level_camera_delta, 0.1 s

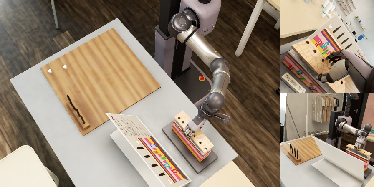R 210 1382 495, 0 100 0, -80 0 -61, 50, tips 13 9 105, 18 71 105, 3 71 105, -11 71 102. Base. Camera 1576, -2 90 45, 100 2 0

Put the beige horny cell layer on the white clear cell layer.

R500506499500500500485t500523496i500487499m500493499r500496500 B500500500
